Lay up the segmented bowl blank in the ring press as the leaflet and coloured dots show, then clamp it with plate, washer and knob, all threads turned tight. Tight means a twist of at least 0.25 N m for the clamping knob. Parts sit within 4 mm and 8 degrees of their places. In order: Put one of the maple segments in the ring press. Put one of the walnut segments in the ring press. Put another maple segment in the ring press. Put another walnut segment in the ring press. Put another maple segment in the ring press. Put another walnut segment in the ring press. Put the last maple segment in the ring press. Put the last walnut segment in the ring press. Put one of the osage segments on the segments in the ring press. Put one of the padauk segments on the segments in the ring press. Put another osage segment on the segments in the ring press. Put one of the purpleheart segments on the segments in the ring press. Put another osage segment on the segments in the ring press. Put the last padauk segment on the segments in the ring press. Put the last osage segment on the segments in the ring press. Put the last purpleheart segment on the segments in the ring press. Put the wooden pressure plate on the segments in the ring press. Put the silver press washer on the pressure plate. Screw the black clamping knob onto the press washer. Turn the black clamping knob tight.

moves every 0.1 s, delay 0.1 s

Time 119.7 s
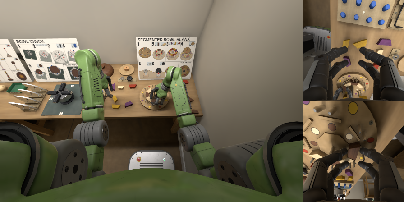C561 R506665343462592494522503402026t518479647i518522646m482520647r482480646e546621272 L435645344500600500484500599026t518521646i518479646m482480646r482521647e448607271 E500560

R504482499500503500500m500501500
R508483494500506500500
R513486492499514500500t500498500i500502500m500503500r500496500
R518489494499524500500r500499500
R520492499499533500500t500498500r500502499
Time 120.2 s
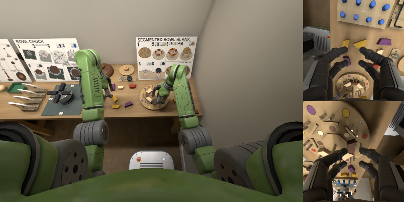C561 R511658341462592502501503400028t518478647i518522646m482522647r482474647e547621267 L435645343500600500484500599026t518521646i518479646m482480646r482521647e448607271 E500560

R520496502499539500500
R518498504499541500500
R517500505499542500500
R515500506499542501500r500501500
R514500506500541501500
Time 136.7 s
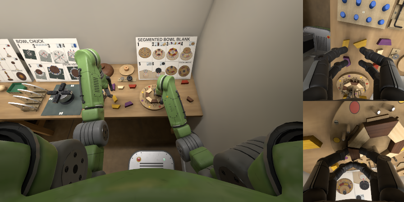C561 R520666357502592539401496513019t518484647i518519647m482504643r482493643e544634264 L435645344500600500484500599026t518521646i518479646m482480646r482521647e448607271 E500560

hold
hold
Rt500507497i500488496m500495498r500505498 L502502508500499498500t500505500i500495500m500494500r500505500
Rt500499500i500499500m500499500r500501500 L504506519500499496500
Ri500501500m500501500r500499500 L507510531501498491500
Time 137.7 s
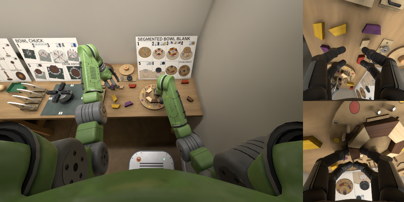C561 R520665357502592539401496513027t519481646i518524647m482511644r482487644e544633264 L442656372533594503478505597036t518526646i518474646m482474646r482526647e440608295 E500560

R501488499t500495500i500499499m500510502r500492502 L505522521503498493500
R502484498i500497500m500507502 L503519509502499497500
R507481496500500500500i500497500r500497501 L501511502
R514481493498500500500t500501500r500498501
R526479490494498500500t500502500
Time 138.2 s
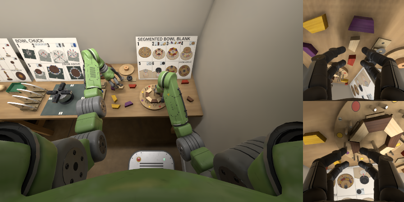C561 R523657356502592539401496513029t519477646i518521647m482520646r482480646e544631264 L442663377538593504477505597036t518526646i518474646m482474646r482526647e438610299 E500560

R537477488490497500500
R546478487487495500500m500501500 L501499499
R553480487484494500500t500501500
R556483487482494500500
R556484488483495499500
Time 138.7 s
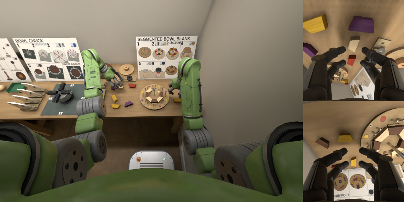C561 R547647349499599516400498505026t519479646i518521647m482521646r482480647e550618270 L442663377537593505477504597036t518526646i518474646m482474646r482526647e438611299 E500560

R551487488486496499500
R544490489489496499500
R533497491
R522502493498499499500
R511503496
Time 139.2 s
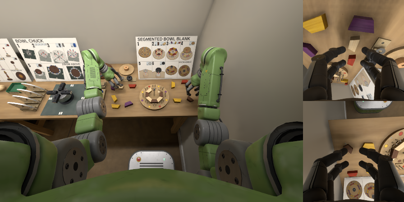C561 R567644344499600500400499500026t519479646i518521647m482521646r482480647e556607272 L442663377537593505477504597036t518526646i518474646m482474646r482526647e438611299 E500560

hold
R500500499
hold
L500501499e500495500
R500499499 L501509499
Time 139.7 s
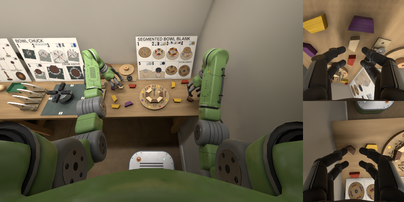C561 R568645344500600500400500499026t519479646i518521647m482521646r482480647e556608272 L442664377537593505477504597036t518526646i518474646m482474646r482526647e438611299 E500560

L501517498
L501518498
L500513499
L500507500
L500503499
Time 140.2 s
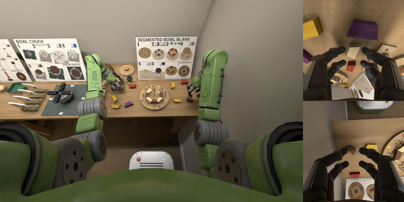C561 R568645344500600500400500499026t519479646i518521647m482521646r482480647e556608272 L443672377538593504477504597036t518526646i518474646m482474646r482526647e438613299 E500560

hold
hold
L500499499
Lt500495500i500505500m500505500r500494500
Lt500489500i500510500m500510500r500489500
Lt500488500i500511500m500511500r500488500
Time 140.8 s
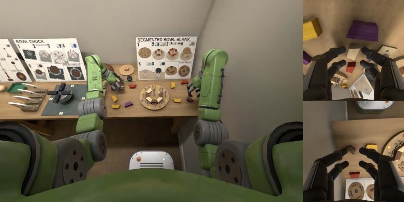C561 R568645344500600500400500499026t519479646i518521647m482521646r482480647e556608272 L443672377537593505477504597028t518522647i518478646m482477646r482522647e438613299 E500560

Lt500489500i500511500m500511500r500489500
Lt500501500i500499500m500504500r500494500
Lm500504500
Lt500494498i500508497m500503499r500496498
Lt500487496i500515495m500509496r500490495
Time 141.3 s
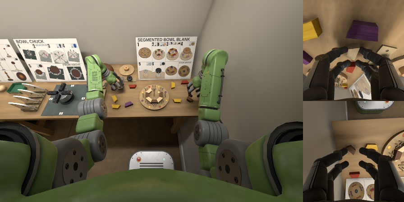C561 R568645344500600500400500499026t519479646i518521647m482521646r482480647e556608272 L443672377537593505477504597021t518517647i518480647m482488646r482510646e438613299 E500560

Lt500483494i500522492m500515493r500484492
Li500523491m500514493r500486493
Lm500510495
Li500522492r500491496
hold
hold
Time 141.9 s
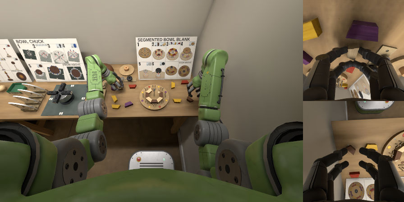C561 R568645344500600500400500499026t519479646i518521647m482521646r482480647e556608272 L443672377537593505477504597019t518516647i518481647m482493643r482505643e438613299 E500560

hold
hold
hold
L501499499
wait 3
L501488498
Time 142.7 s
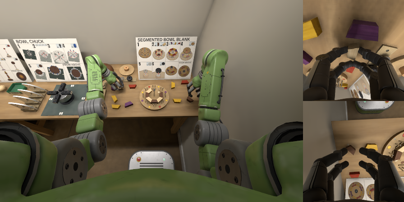C561 R568645344500600500400500499026t519479646i518521647m482521646r482480647e556608272 L443672377537593505477504597019t518516647i518481647m482493643r482504643e438613299 E500560

L505477499
L521471500500504500500
L540472500500509500500
L555479501500514500500
L563488501500519499500
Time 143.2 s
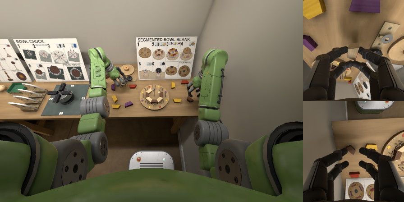C561 R568645344500600500400500499026t519479646i518521647m482521646r482480647e556608272 L457660377537593501489504599019t518516647i518481647m482493643r482504643e445609301 E500560

L566493501500522499500
L565494501500524499500
L564493500500524499500
L564492496500524499500
L563490488501523499500
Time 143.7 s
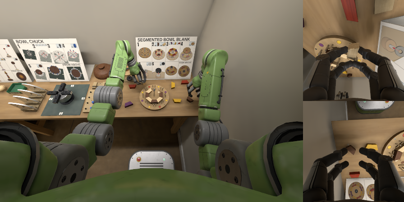C561 R568645344500600500400500499026t519479646i518521647m482521646r482480647e556608272 L495656376535592482536504593019t518516647i518481647m482493643r482504643e461600310 E500560

L560490481501521499500
L551497476500517499500
L539505475500512499500
L522514483500507499500
L508518492
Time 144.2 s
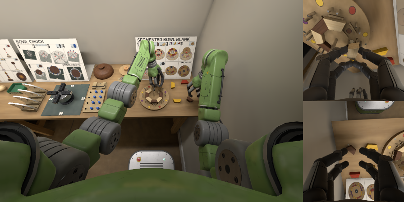C561 R567645344500600500400500499026t519479646i518521647m482521646r482480647e555608272 L516657367530592475556504582019t518516647i518481647m482493643r482504643e473599309 E500560

L501513497
hold
hold
hold
hold
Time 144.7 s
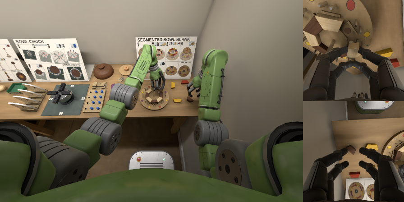C561 R568645344500600500400500499026t519479646i518521647m482521646r482480647e556608272 L516661366531592475557504582019t518516647i518481647m482493643r482504643e474600308 E500560

hold
hold
L498499499
L498499499
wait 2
L499502499500501500500
L499506499
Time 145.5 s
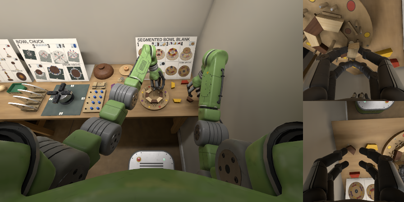C561 R568645344500600500400500499026t519479646i518521647m482521646r482480647e556608272 L516661367530592475557504582019t518516647i518481647m482493643r482504643e473600309 E500560

L498506498
L498505497
L498504496
L498504496
L499505497
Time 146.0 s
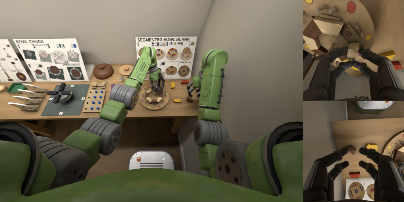C561 R568645344500600500400500499026t519479646i518521647m482521646r482480647e556608272 L516664366530592474557504582019t518516647i518481647m482493643r482504643e473602308 E500560

L500506498
L500505499
L499502499
hold
hold
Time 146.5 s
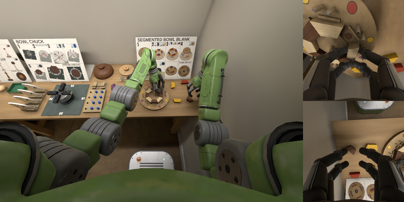C561 R568645344500600500400500499026t519479646i518521647m482521646r482480647e556608272 L516667366530592474557504582019t518516647i518481647m482493643r482504643e473603308 E500560

R500501500501507499500t500495500i500505500m500505500r500494500 Lt500493497i500511496m500505498r500495498
R501504502502515499500 Lt500499500i500501500m500501500r500499500
R502507503504523499500e500512499 Lt500501500i500499500m500499500r500501500e500498501
R502508503506530498500t500498500 Lt500501500i500498500m500498500r500502500
R501508503506536497500e497514496 Lt500502500i500498500m500498500r500502500
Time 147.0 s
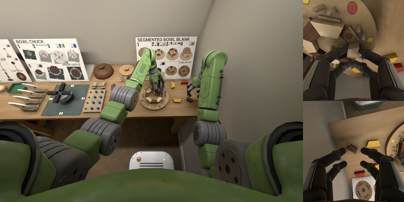C561 R569648346502600505405501531035t519474646i518526647m482525646r482474647e556613271 L516666366530592475557504582023t518518647i518479647m482491644r482506644e473602308 E500560

R501507503506539496500 Lt500503500i500498500m500497500r500503500
R501507503506541495500 L499497498t500504499i500497499m500493501r500510501
R501507503505541494500 L499494499t500502499i500499499m500492502r500511502
R500507503504540493500 L499489499i500501499m500492502r500510502
R501507503503540493500 L499484500i500503500m500494502r500507502
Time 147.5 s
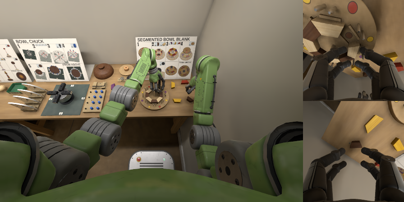C561 R570652348517598507450502587036t519474646i518526647m482526646r482474647e553620272 L516664366530592475557504582028t518521646i518477647m482484645r482516645e473602308 E500560

R501507503502541492500e495497514 L498481505m500494501
R500507503501541492500e496489516 L494479510501499500500m500495501e500488507
R500508504500540492500 L481476514502495502500m500498500
R500510504499539493500 L467475513502492504500
R501509503498536494500 L453476509503488505500m500501500
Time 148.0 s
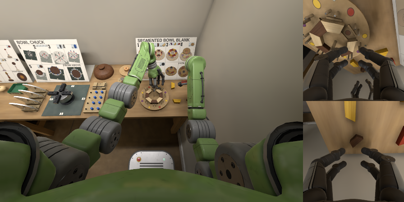C561 R571658350530595489522504597036t519474646i518526647m482526646r482474647e551618281 L508654372529593479552503586026t518521646i518479647m482479646r482520646e470598310 E500560

R500510502498531495500 L444483500504486506500
R500513501499520497500 L440488490504484508500
R500514500500509498500 L441490482504483509500
R501509498 L444492475503482509500
R500503498 L446493471502482510500
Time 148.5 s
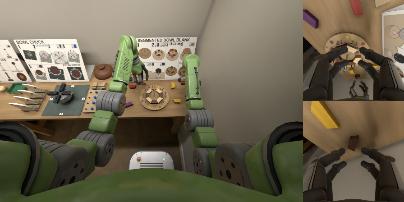C561 R572664350530593477552505585036t519474646i518526647m482526646r482474647e552618288 L481648368522597493527501596026t518521646i518479647m482479646r482520646e458605295 E500560

L447494470501482510500
L447495470501483510500
L446495470500484510500
L447495470499485509500
L451496472499488507500
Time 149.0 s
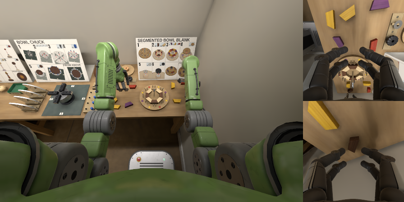C561 R572665351530593477552504585036t519474646i518526647m482526646r482474647e552618288 L450644352505600501493499600026t518521646i518479647m482479646r482520646e451606278 E500560

L458499476499492505500
L469504482499495504500
L480507488e496507494
L490505494
hold
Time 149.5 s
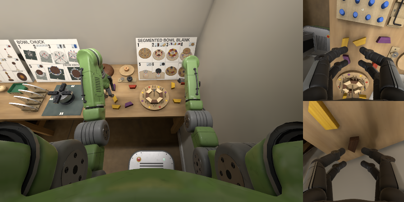C561 R572664351530593477552504585036t519474646i518526647m482526646r482474647e552618289 L435645344500600500484500599026t518521646i518479647m482479646r482520646e448608272 E500560

hold
hold
hold
hold
L501500499
hold
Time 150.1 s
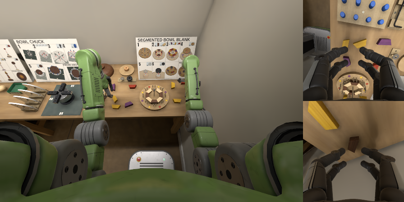C561 R572664351530593477552504585036t519474646i518526647m482526646r482474647e552618288 L435645344500600500484500599026t518521646i518479647m482479646r482520646e448608272 E500560

L501500498
hold
hold
hold
R500509499
R500518499500501500500e500509501
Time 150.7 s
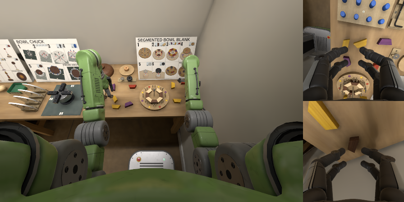C561 R572664351530593477552504585036t519474646i518526647m482526646r482474647e552619288 L435645344500600500484500599026t518521646i518479647m482479646r482520646e448608271 E500560

R501518499
R500513499
R500507499
R500503499 L500499499
hold
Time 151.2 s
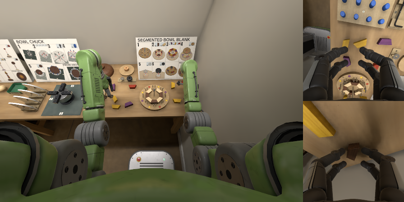C561 R572672351530593477553504585036t519474646i518526647m482526646r482474647e552622288 L435645343500600500484500599026t518521646i518479647m482479646r482520646e448608271 E500560

hold
hold
Rt500505500i500494500m500495500r500506500
Rt500511500i500488500m500489500r500512500
Rt500512500i500488500m500488500r500512500
hold
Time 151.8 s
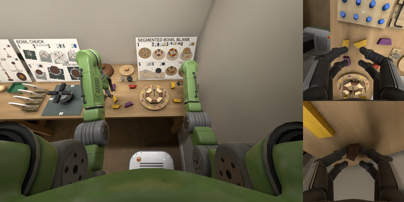C561 R572672351530593477553504585021t519482647i518519648m482516647r482484647e552623288 L435645344500600500484500599026t518521646i518479647m482479646r482520646e448608271 E500560

Rt500502498i500494497m500497498r500504498
Rt500507496i500487494m500493496r500508495
Rt500511494i500481491m500488493r500513493
Ri500483493m500489495
Rt500514495i500482493m500491497r500509497
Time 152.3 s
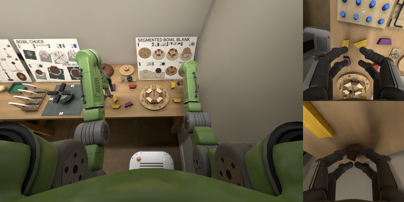C561 R572672351530593477553504585019t519482646i518517646m482507642r482494642e552623288 L435645344500600500484500599026t518521646i518479647m482479646r482520646e448608271 E500560

Rm500494498r500506498
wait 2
R499488499
R497476500
R484467506500496500500
R469465513500492500500
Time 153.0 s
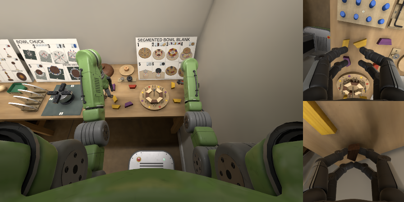C561 R569664352530593478551504586019t519482646i518517646m482507642r482494642e551617289 L435645344500600500484500599026t518521646i518479647m482479646r482520646e448608271 E500560

R454471521500487500500
R445481525499483500500
R441487527500479499500
R440489526500478499500
R439489523501477500500
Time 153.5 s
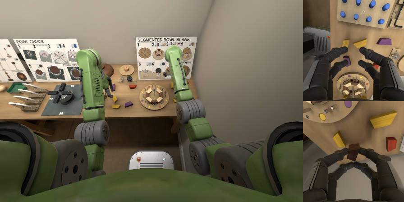C561 R544654364537592487525504597019t519482646i518517646m482507642r482494642e537608299 L436645344500600500484500599026t518521646i518479647m482479646r482520646e448608271 E500560

R438487519501477500500
R437485511501478500500
R440488504501480500500
R454507499501484501500
R471527497500488501500
